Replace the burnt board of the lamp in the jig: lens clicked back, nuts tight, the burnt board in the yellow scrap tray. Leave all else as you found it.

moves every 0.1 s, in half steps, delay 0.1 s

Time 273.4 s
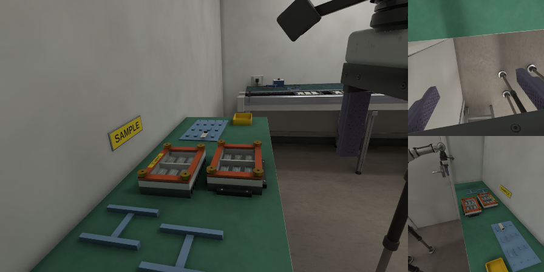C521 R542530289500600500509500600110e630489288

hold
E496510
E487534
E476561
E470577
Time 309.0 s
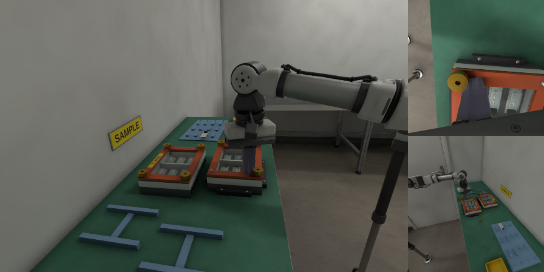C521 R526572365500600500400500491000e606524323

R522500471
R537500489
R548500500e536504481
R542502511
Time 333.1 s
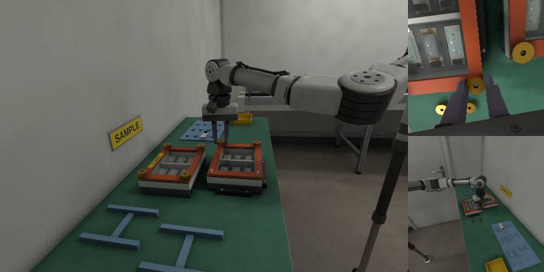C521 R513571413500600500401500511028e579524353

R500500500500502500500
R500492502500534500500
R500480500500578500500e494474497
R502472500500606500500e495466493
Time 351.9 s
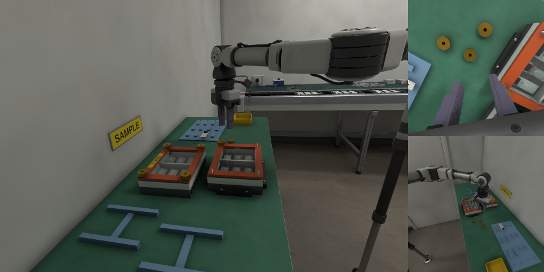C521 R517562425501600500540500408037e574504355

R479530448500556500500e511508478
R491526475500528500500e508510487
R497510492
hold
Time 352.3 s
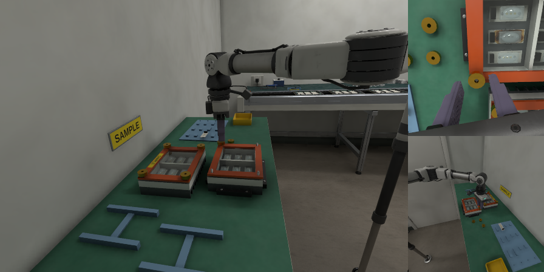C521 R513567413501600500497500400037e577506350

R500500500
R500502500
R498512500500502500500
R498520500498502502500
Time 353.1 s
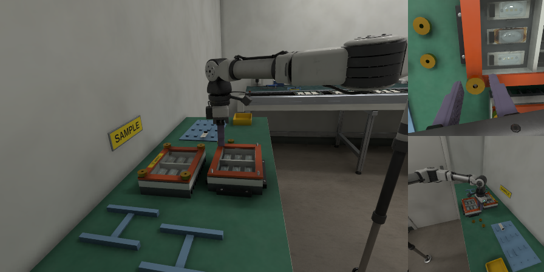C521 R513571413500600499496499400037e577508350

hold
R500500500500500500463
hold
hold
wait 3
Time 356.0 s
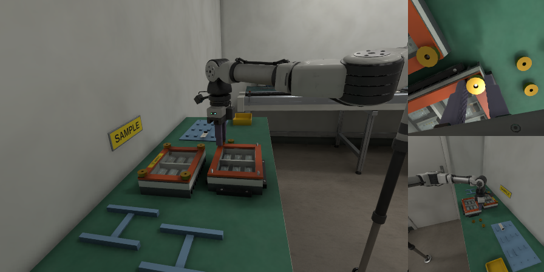C521 R513571413499600499531501595025e578514350

R500502500500382500500
R500500500500380502500
R500500500500380502500e501516504
R500500500500382500500
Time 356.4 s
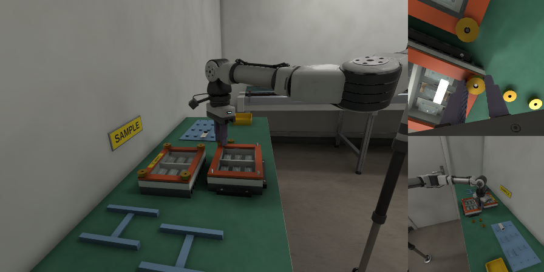C521 R513571413499600500451500587025e578517351

R500500498500380500500e502516504
R500502500500382500500
R500502498500406502500e502512502
R500502500500450500500
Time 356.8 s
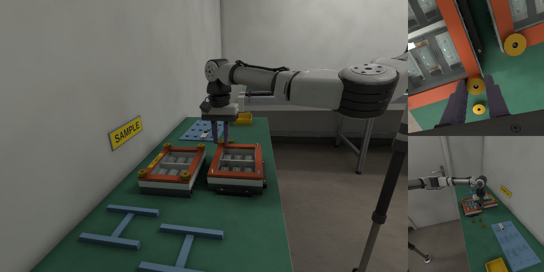C521 R513571413500600499403500524025e578521352

R500500500500484500500
hold
hold
R500500500500500500513
hold
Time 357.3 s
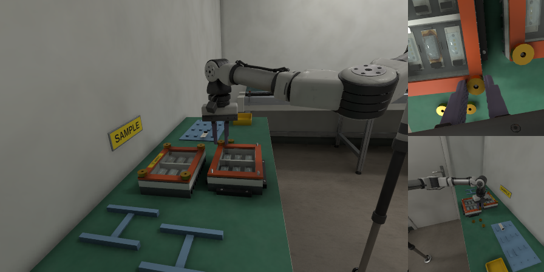C521 R513571413500600499401500511024e578521352

hold
hold
hold
hold
R500498500500524500500
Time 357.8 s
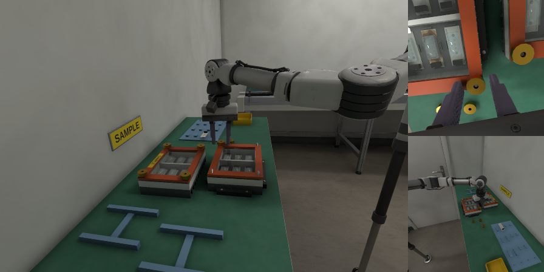C521 R513571413500600499401500511037e578521352

R500494500500566500500
R500490500500598500500e497478494
R500488500500612500500e497472492
R500488500500614498500e499478494
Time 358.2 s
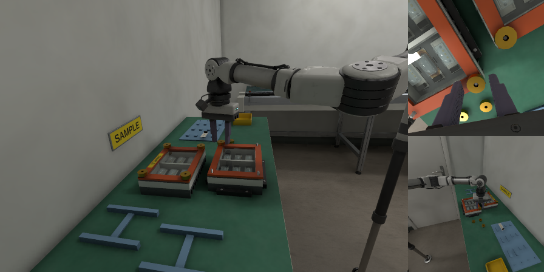C521 R513570413499600500418500557037e578519352

R502490500500614498500e498480496
R502490498500612498463e499478494
R501492496500612500500e501480492
R501492494500612500500
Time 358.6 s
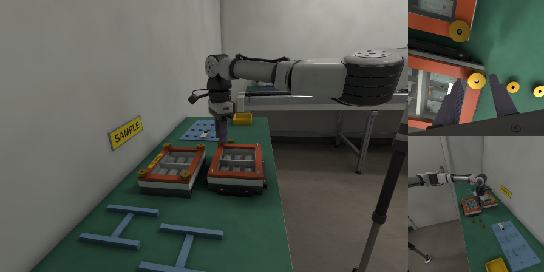C521 R513568413500600500485500599037e578514350

R503494494500614500500
R503496492498614498500e505490491
R503498492498612500500e503486492
R503500490500612500500e505488489
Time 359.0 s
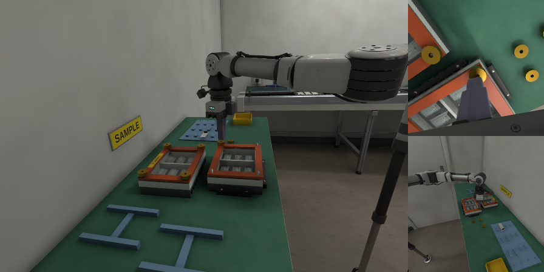C521 R513566411500600499562501579000e578512349

R505500489500614498500e505490489
R505500489500614498500e505486489
R505500489500612500500
R505500489500612500500
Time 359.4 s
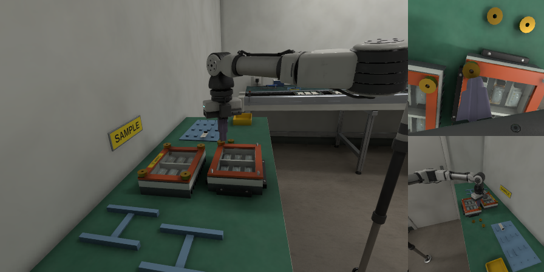C521 R514566409500600500599500510000e579510347

R505500489500614500500e503490492
R505500489498614500500e503486492
R505500489498612500500e505492491
R505502489500612498500e507498491
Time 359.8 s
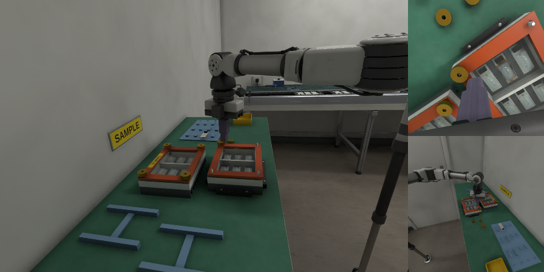C521 R515566407499600499576500435000e580508344

R504506487500614498500e503496494
R505514489500610498500e507502491
R503528494500602500500e505506493
R501532496500576500500
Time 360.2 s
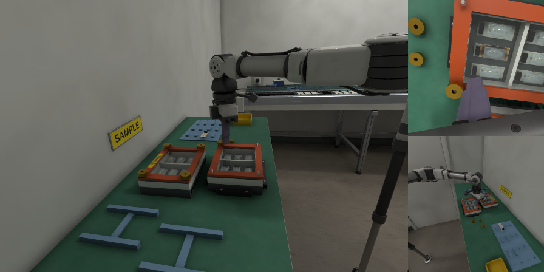C521 R516568405500600500507500400000e582507343

R501528496500540500500
R496514499
R492506501
R490502501
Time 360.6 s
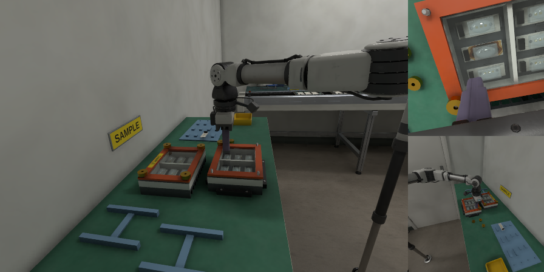C521 R516573404500600500481500402000e582509342

R490500501
R490500499
R486500498
R490500497
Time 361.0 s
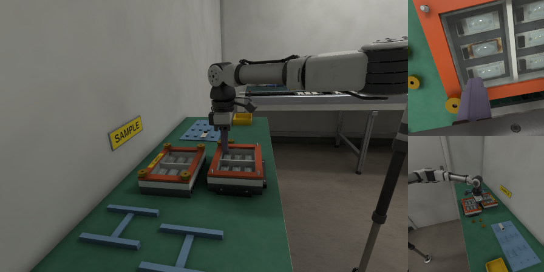C521 R515573404501600500481500402000e581509344

R494500499
R500498500
R506494501
R508484501500496502500
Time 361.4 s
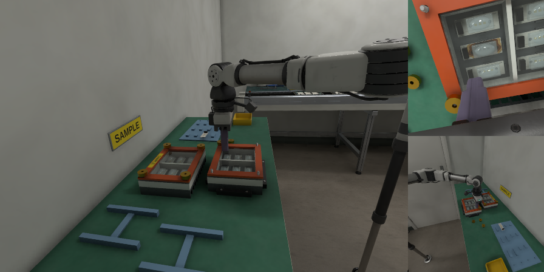C521 R515573404500600500481500402000e581510343

R506468501500494502500
R499464510500490500537
R491474525500488500500
R486490536500486500500e478486531
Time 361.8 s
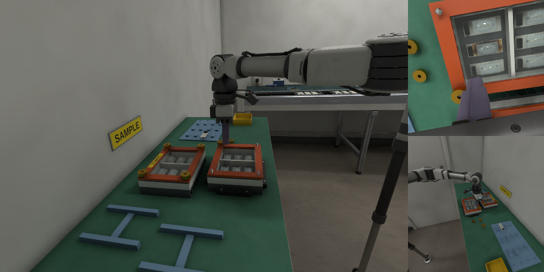C521 R516567405500600500486500401000e582507343

R483498542500484500500e480492533
R486502534500486500500
hold
R499502504
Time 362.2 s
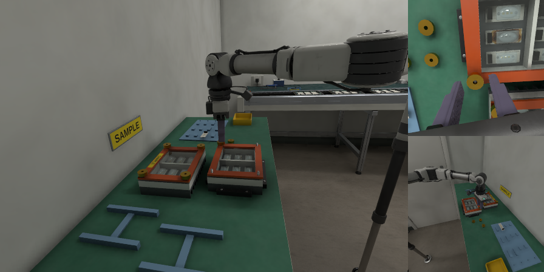C521 R513567413500600500496500400037e577506349

hold
hold
R500502500500456500500
R500502500500410500497e498506502
R498504500500390502500
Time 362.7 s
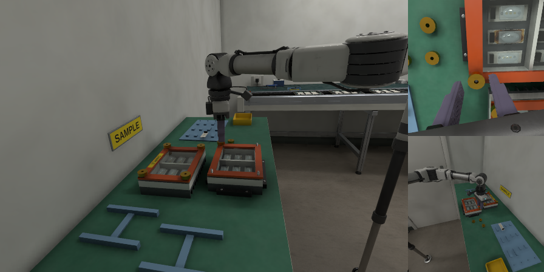C521 R513567413500600500507500400037e577507350

R498502500500390502500e500504500
R500504500502388500500
R500504498500388500500
R498506498500388500500e500510502
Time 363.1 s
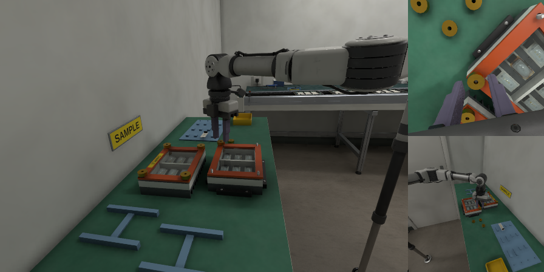C521 R513568413500600500576500435034e577508350

R498508500500388500500
R500514500500388500500e500510502
R500520500500396500495e502518502
R498518500500434500500e502516502
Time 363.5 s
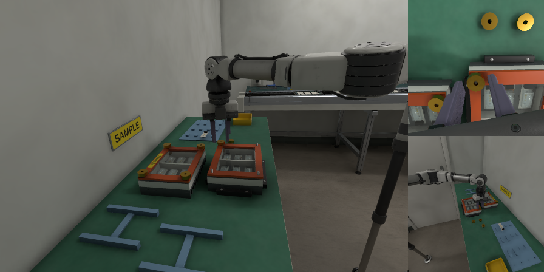C521 R513570413500600500600500509034e577511350

R500514500500474500466e500510502
R500506500
hold
hold
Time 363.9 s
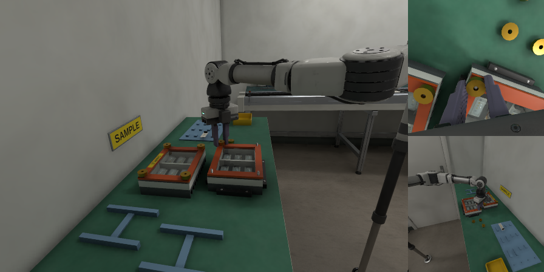C521 R513572413500600500592500538025e578513350

R500502500500500500500
R500510500500498500500
R500518500500496500500
R500526500500490500500
R500532498500486500500
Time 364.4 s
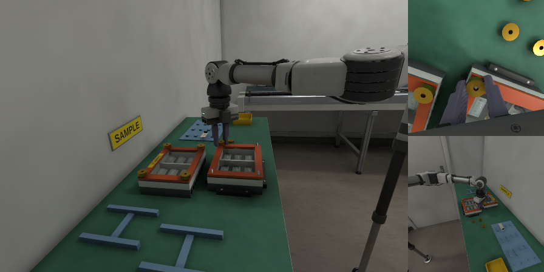C521 R513572413500600500592500540024e578513350

R500534498500476500500
R500534498500468500500
R500534500500462500500e502514500
R500534500500460500500
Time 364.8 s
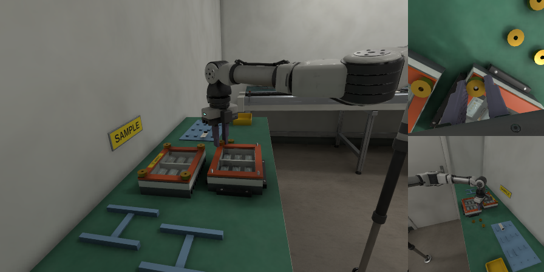C521 R513572413500600500584500555024e578514351

R500534500498458500500
R500534500498456500500
R500534500500454500500
R500530500500454500500
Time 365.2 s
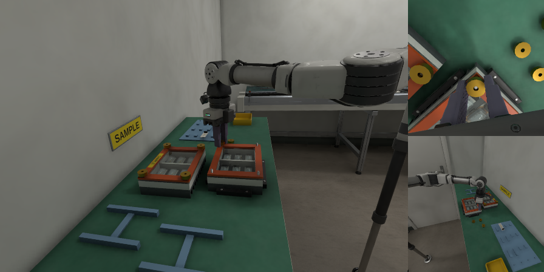C521 R513572413500600500565500576024e578515351

R500522500500452500500e504510498
R500514500500448500500e502504498
R500504500500438500500
R500498500500426500500
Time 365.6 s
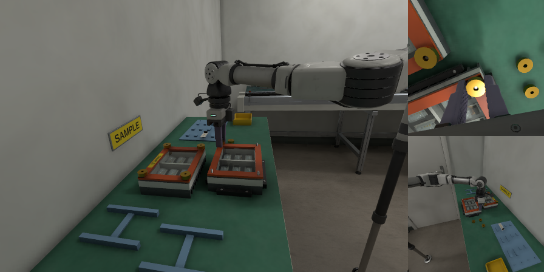C521 R513572413500600500535500594024e578516351

R500496500500408500500
R500496500500396500500e502510502
R500496500500392502500
R500496500500390502500e500508502
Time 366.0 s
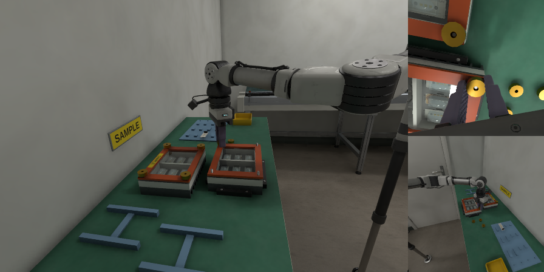C521 R513572413500600500470500596024e578518351

R500496500500390500500
R500496500500392500500
R500498500500392500500e501514506
R500498500500398500500
